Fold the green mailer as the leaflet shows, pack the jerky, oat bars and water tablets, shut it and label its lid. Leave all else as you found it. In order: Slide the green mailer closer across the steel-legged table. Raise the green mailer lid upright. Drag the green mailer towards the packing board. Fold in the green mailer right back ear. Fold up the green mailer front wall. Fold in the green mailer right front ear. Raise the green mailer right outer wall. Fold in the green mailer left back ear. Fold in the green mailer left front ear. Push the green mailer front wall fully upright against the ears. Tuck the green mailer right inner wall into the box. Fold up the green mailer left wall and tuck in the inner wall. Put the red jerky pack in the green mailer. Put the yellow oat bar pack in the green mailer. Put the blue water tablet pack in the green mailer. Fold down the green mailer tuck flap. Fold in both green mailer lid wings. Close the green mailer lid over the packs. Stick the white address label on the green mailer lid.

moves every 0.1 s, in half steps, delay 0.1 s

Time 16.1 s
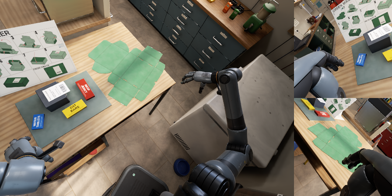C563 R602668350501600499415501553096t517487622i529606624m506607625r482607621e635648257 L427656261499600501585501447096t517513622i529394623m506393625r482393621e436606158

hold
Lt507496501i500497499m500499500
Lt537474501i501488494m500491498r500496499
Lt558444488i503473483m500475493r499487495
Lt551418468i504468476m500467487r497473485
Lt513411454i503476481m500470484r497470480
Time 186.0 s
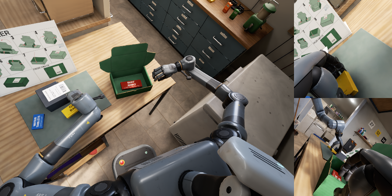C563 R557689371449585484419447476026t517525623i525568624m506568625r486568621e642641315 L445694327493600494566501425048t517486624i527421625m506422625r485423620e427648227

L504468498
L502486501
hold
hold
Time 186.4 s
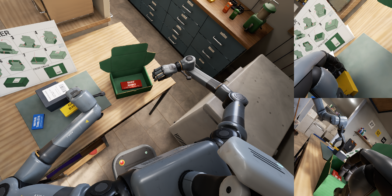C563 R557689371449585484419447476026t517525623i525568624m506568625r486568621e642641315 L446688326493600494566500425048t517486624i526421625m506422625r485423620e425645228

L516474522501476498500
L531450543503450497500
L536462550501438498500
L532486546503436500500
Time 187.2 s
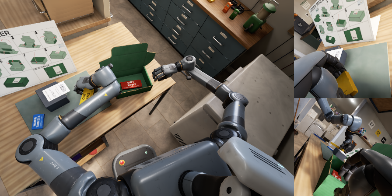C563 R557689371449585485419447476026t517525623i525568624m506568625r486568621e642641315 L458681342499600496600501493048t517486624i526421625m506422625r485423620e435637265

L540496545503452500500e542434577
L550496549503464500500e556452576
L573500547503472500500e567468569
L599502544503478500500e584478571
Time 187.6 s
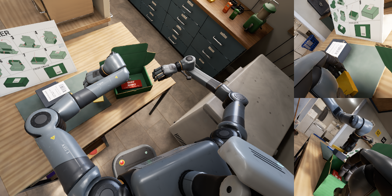C563 R557689371449585484419447476026t517525623i525568624m506568625r486568621e642641315 L469681352500600499597500523048t517486624i526421625m506422625r485423620e447626282

L619504540501482498500e600480571
L626508538501486498500e609472563
L619514537500492500500e614466549
L604518535502496501500i500507499r500503500e619472540
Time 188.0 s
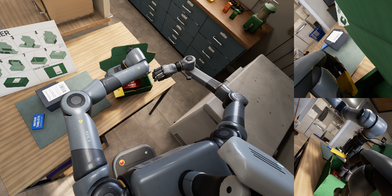C563 R557689371449585484419447476026t517525623i525568624m506568625r486568621e642641315 L495683361500600499594500534048t517486624i526421625m506422625r485423620e471620296

L584536531e612486524
R498500499 L566558525e601520511
L539574516e574546501
L518582507e549556492
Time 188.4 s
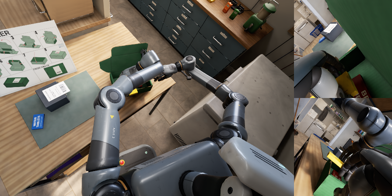C563 R557689370449585484419447476026t517525623i525568624m506568625r486568621e642641315 L510695367499600499594501534048t517486624i526421625m506422625r485423621e494624299

L503560503
L498534499501500498500t500485498i500505500m500507499r500502500
L500522497t501495500i500502500m500502500r500499500
L498518499t501500500i500499500m500499500r500497500
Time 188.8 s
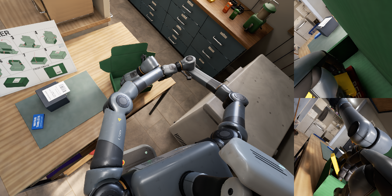C563 R557689370449585485419447475026t517525623i525568624m506568625r486568621e642641315 L511703367500600500594500534049t516486624i527420625m506422625r485425621e498629298

L497512500t500502500i500499500m500499500r500496500
Lt500502500i500498500m500498500r500496500
Lt500502500i500498500m500497500r500496500
Lt501505500i501494500m500492500r499493500
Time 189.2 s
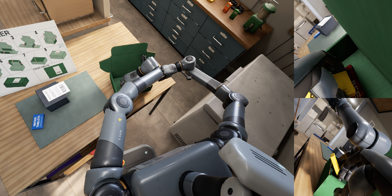C563 R557689370449585485419447476026t517525623i525568624m506568625r486568621e642641315 L511703367500600500594500534052t516489624i527419624m506421624r484420621e498629298

Lt501512500i501487500m500485500r499489500
Lt501519499i502480500m500478500r499486500
Lt501519498i502477498m500477499r499488500
Lt500508499i502483497m500480498r499492500
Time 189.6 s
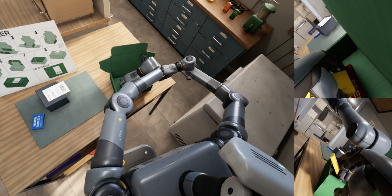C563 R557689370449585485419447476026t517525623i525568624m506568625r486568621e642641315 L511703367499600500594501534087t517506623i528400624m506404624r483405621e498629298

Lt500500501i500499500m500485499
L497500497t500491501i499506502m500504501r500505500
L502488489t500491501i499508502r500505500
L506478481497500500500t500494501i499508501m500510502r500505500
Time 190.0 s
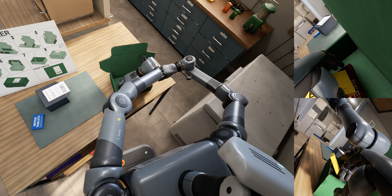C563 R557689371449585484419447476026t517525623i525568624m506568625r486568621e642641315 L511703366500600500594500534087t517502624i528400625m506397624r483406621e495629298

L507472480491500498500t500496500m500509501r500503500
L506474481484502494500t500497500i500505500m500505500r500502500
L505480486480502493500i500504500m500504500
L505486491482502493500t500497500i500504500m500505500r500505500
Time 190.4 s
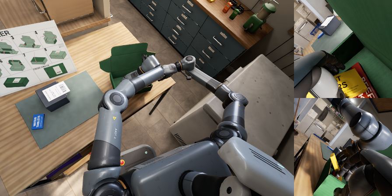C563 R557689371449585484419447476026t517525623i525568624m506568625r486568621e642641315 L513698362503599490594500534076t517498624i528407625m506405625r483409621e494626298

L504492495488500495500t500497500i500504500
L498498499496500499500t500497500i500504500m500505500r500505500
L498500499t500497500i500504500m500505500r500505500
Lt500497500i500504500m500505500r500505500
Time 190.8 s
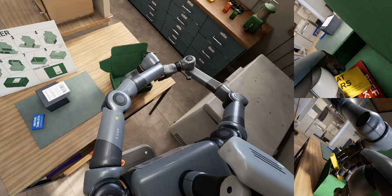C563 R557689371449585484419447476026t517525623i525568624m506568625r486568621e642641315 L513697361506599485594500533067t517495624i527412625m506411625r484415621e496626298

L500500500t500497500i500504500m500505500r500505500
Lt499497500i500504500m500505500r500505500
Lt499497500i500505500m500505500r500505500
Lt500497500i500505500m500505500r500505500
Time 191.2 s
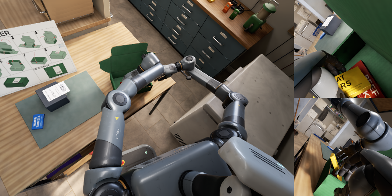C563 R557689371449585484419447476026t517525623i525568624m506568625r486568621e642641315 L513697361505599485594500533058t517492624i527417625m506417625r485421621e496626298

Lt500496500i500505500m500505500r500505500
Li500505500m500505500r500499500
Lt500501500i500505500m500505500
Li500499500m500502500
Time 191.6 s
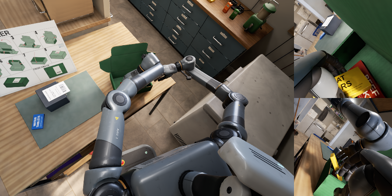C563 R557689371449585484419447476026t517525623i525568624m506568625r486568621e642641315 L513697361505599485594500533053t517491624i526421625m506422625r485422621e496626298

Lt500493499i500503499m500501499r500501500
Lt501484499i500506499m500502499
Lt501478497i499511498m500505498r500503500
L500494500503502500500r500503500
L500480497506504500500t502480497i499513498m500508498
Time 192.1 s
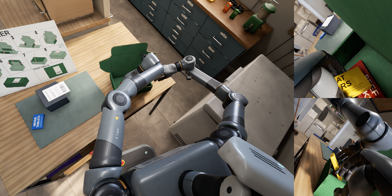C563 R557689371449585484419447476026t517525623i525568624m506568625r486568621e642641315 L513697361505599485594500533049t516487623i526422624m506422624r485423621e495626298

L500468497510510498500i499513498r500503500e455460503
L501466496513516498500m500508499e455448503
L503468497516522500500r500503499
L504474501519532503500
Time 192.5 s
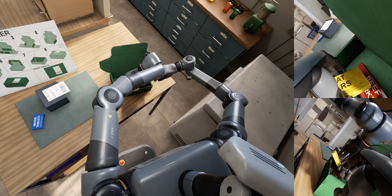C563 R557689371449585484419447476026t517525623i525568624m506568625r486568621e642641315 L513691361505600493597497524048t517487623i526423624m506423624r485424621e485616299

L503482503520540501500
L502484504520544501500
L502488504521548500500
L500494506521552497500
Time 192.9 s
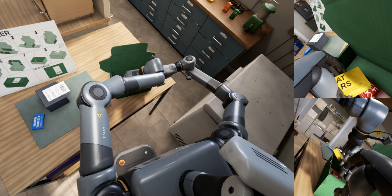C563 R557689371449585484419447476026t517525623i525568624m506568625r486568621e642641315 L514687363503600507600497492048t517488623i526423624m506423625r485425621e474610296

L499494507520554496500
L498496509519556493500
L498496509519558490500
L496498507515558489500
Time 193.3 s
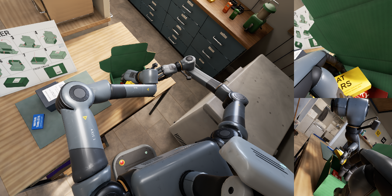C563 R557689371449585484419447476026t517525623i525568624m506568625r486568621e642641315 L514686365511598518590498456048t517488623i526423624m506423625r485425621e464608293

L496500507513560488500
L495504509512560486500e440502459
L494508510509560487500e449502461
L495510512509562487500e456510465
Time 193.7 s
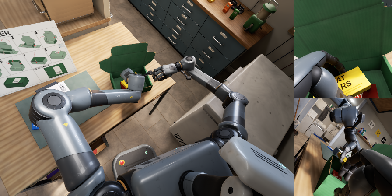C563 R557690371449585484419447476026t517525623i525568624m506568625r486568621e642642315 L515686366530594518556498417048t517488623i526423624m506423625r485425621e448608282

L494510510509552487500
L493508508505532491500
L495502506501514496500
hold
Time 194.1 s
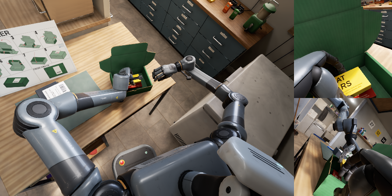C563 R556689371449585484419447476026t517525623i525568624m506568625r486568621e642641315 L514688368541591510526499403048t517488623i526423624m506423625r485425621e443609278

hold
L500500500501498498500
hold
hold
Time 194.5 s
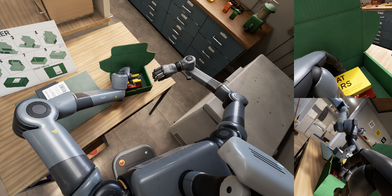C563 R557689371449585484419447476026t517525623i525568624m506568625r486568621e642641315 L514688368542590510526499403048t517488623i526423624m506423625r485425621e443610278

L505530510499506502500
L510560516499512502500
L508568512499508502500e518546519
L500556506e512540511
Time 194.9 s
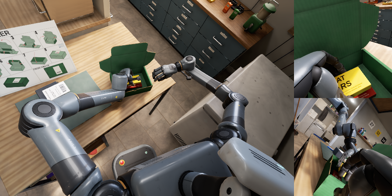C563 R557689371449585484419447476026t517525623i525568624m506568625r486568621e642641315 L515697370542591507521498402048t517488623i526423624m506423625r485425621e446617281

L498536499e506528505
L500518497t501485498i499509499m500505499r500501500
Lt500495500i500503500m500502500
L500500500t500501500i500499500m500499500r500499500
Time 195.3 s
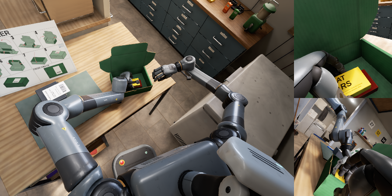C563 R557689371449585484419447476026t517525623i525568624m506568625r486568621e642642315 L515704370541591507521498402048t517488623i526423624m506423625r485425621e447621282

Lt500501500i500499500r500498500
Lt500501500i500498500m500498500r500498500
Lt500501500i500498500m500498500r500497500
Lt500504500i501494500m500492500r499493500
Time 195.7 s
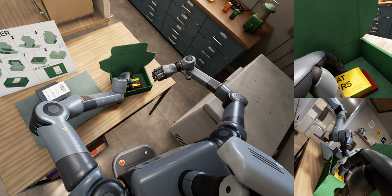C563 R557689371449585484419447476026t517525623i525568624m506568625r486568621e642642315 L515704370541591508521499402054t516491624i527421625m506421625r485423621e446621282

Lt501506500i501493500m500492500r499491500
Lt501503500
Lt501500500
Lt500498500
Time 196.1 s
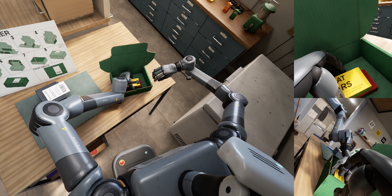C563 R557689371449585484419447476026t517525623i525568624m506568625r486568621e642642315 L515704370541591507521499402065t517495624i527414625m506413625r484414621e446621282

hold
hold
L500450500
L494400498
L468394485e475406471
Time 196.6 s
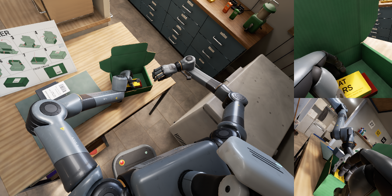C563 R557689371449585484419447476026t517525623i525568624m506568625r486568621e642642315 L515693370541591508521499402064t517494624i527413625m506413625r484413621e445613280

L438418470t500502500i500497500m500497500r500497500e464420453
L414446462t500508500i501492500m500492500r499491500e455440436
L399474457499502502500t500513500i501489501m500487500r499486500
L394486458499502504500t500514499i501487500m500486500
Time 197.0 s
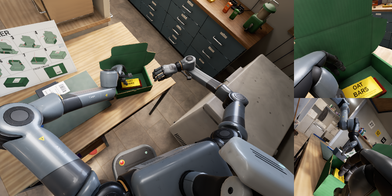C563 R557689371449585484419447476026t517525623i525568624m506568625r486568621e642641315 L497680362541591508521499402079t517501624i528406625m506406625r483405621e436599267

L392490459498502509500r499492500
L391494455496502510500e479460436
L392496454498502511500e483460435
L395496451498502511500r500499500e480480429
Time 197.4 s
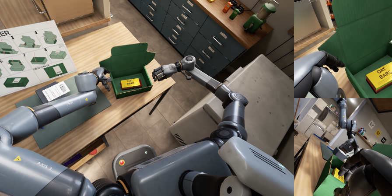C563 R557689371449585484419447476026t517525623i525568624m506568625r486568621e642641315 L473679353535594506520499402096t517509623i529397625m506396625r482397621e430592252

L396496446498502511500e476500424
L398498440498504511500e477506417
L401498437498504511500e483506416
L402496433497504513500e490506417
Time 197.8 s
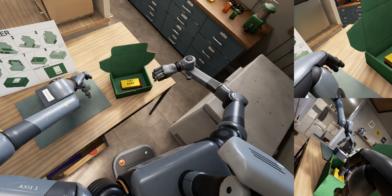C563 R557689371449585484419447476026t517525623i525568624m506568625r486568621e642641315 L450678340527596505518500402096t517510623i529397625m506396625r482397621e425593234

L404496430497504516500e494508418
L404496430497502516500
L403498429497502516500
L409498431498504514500
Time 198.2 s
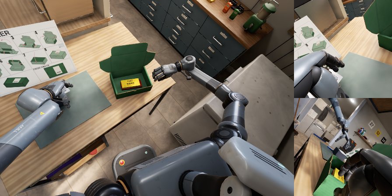C563 R557689371449585484419447476026t517525623i525568624m506568625r486568621e642641315 L429678324517599503516500401096t517510623i529397625m506396625r482397621e425594216

L410500432498504514500
L409506437498504514500
L411516438497502513500
L414532438497502513500
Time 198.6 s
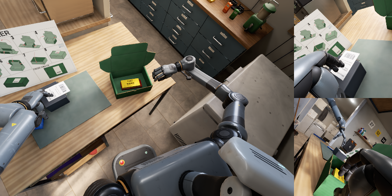C563 R557689371449585484419447476026t517525623i525568624m506568625r486568621e642641315 L411679311508600502514501401096t517510623i529397625m506396625r482397621e426596207

L421542444498504514500
L449532464
L479514484499500504500
hold
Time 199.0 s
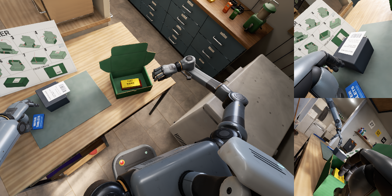C563 R556689371449585484419447476026t517525623i525568624m506568625r486568621e642641315 L397686301501600500513500401096t517510623i529397625m506396625r482397621e427597203

hold
hold
hold
L496538502500496500500
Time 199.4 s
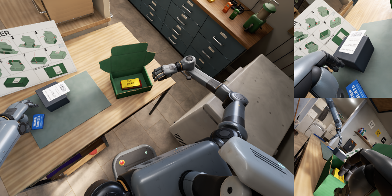C563 R557689371449585484419447476026t517525623i525568624m506568625r486568621e642641315 L397686301500600500513500401096t517510623i529397625m506396625r482397621e427597203

L495574503500494500500
L496584502500496500500
L497574500500496500500
L498554499500498500500e490520523
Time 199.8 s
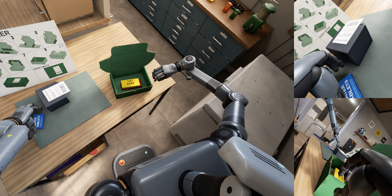C563 R557689371449585484419447476026t517525623i525568624m506568625r486568621e642641315 L396700302500600500516500401096t517510623i529397625m506396625r482397621e425598210

L501534498
L500518497
L500506500
hold
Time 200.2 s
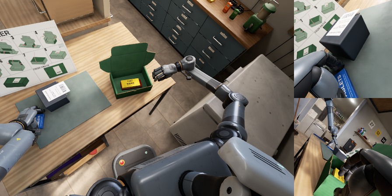C563 R557689371449585485419447476026t517525623i525568624m506568625r486568621e642641315 L396707302500600500516500401096t517510623i529397625m506396625r482397621e423601214

hold
hold
Lt500494501i500502500m500502500r500503500
Lt500491501i500505500m500505500r500505500
Lr500505500
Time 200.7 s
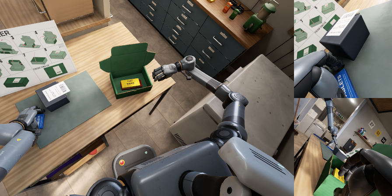C563 R557689371449585484419447476026t517525623i525568624m506568625r486568621e642641315 L396707302500600500516500401093t517507623i529399625m506397625r482398621e423602214

Lt500495500i500504500m500505500r500505500
Lt500496500i500505500m500506500r500505500
Lt500495500i500505500r500505500
Lt500495500i500505500m500506501r500505500
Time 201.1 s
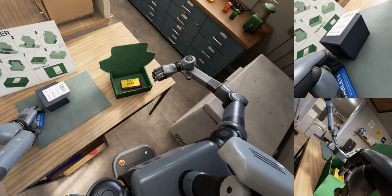C563 R557689371449585484419447476026t517525623i525568624m506568625r486568621e642641315 L396707302500600500516500401080t517500624i528405625m506400624r483405621e423602214

Lt500499500i500499500m500506501r500501500
hold
hold
Lm500505500
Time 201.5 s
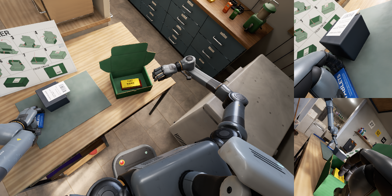C563 R557689371449585484419447476026t517525623i525568624m506568625r486568621e642641315 L396707302500600500516500401079t517500623i528404625m506403625r483406621e423601214

hold
Lm500505500
Lm500505500
hold
Lm500505500
Lt500494500i500503500m500501500r500501500
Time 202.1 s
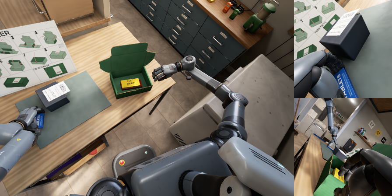C563 R557689371449585484419447476026t517525623i525568624m506568625r486568621e642641315 L396707302500600500516500401078t517500623i528404625m506405624r483406621e423601214

Lt500487501i500507501m500503501r500502500
Lt500480500i499511501m500506500r500503500
Lt500480500m500507500r500504501
L500500500i499511501m500508500
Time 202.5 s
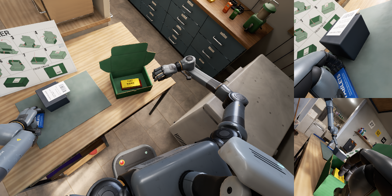C563 R557689371449585484419447476026t517525623i525568624m506568625r486568621e642641315 L396707301500600500516500401074t517496624i528406625m506405624r483406621e423601214

L500488500t501482500i499511501m500508500r500505501
L500470500r500503500
L499434502
L502408501
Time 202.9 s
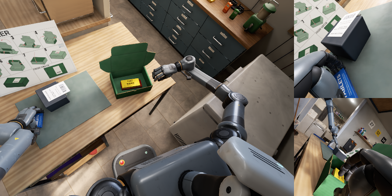C563 R556689371449585484419447476026t517525623i525568624m506568625r486568621e642641315 L396702301500600500517500401073t516496624i528407625m506407624r483407621e425599210

L504424501
L502454501
L499482502
Lt502481500m500506500r500503500
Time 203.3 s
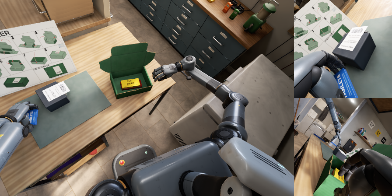C563 R557689370449585484419447476026t517525623i525568624m506568625r486568621e642641315 L396688301500600500516500401073t516496624i528407625m506407624r483407621e427597204

L500498500
hold
L506496502
L534478525500498500500
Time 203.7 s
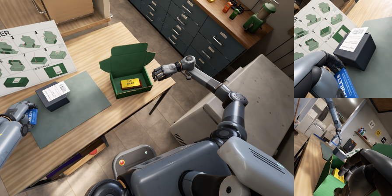C563 R557689371449585484419447476026t517525623i525568624m506568625r486568621e642641315 L396688301500600500516500401073t517496624i528407625m506407624r483407621e427597204

L567462548500496500500
L588468561500496500500
L598480567500494500500
L601492570500494500500
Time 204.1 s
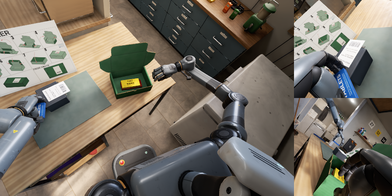C563 R557689371449585484419447476026t517525623i525568624m506568625r486568621e642641315 L411682312500600500519500402073t517496624i528407625m506407624r483407621e426597208

L595498567500494500500
L597500569501492498500e488502575
L597500569501492498500
L598498570500494500500
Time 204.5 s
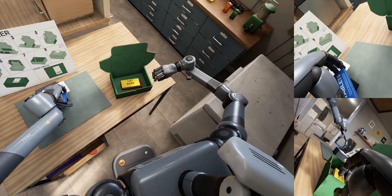C563 R557689371449585485419447476026t517525623i525568624m506568625r486568621e642641315 L433681328500600500525500403073t517496624i528407625m506407624r483407621e423598224

L597500569498494499500
L598498567500494500500
L599500563500494500500e518506595
L600500558501494498500e526504595
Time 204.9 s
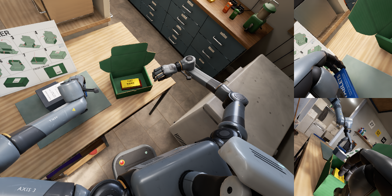C563 R557689371449585484419447476026t517525623i525568624m506568625r486568621e642641315 L455681343500600499529499404073t517496624i528407625m506407624r483407621e425600245

L605498557e532508591
L607500551500498500500e539512589
L612504548500498500500e550514594
L614506546e557514590
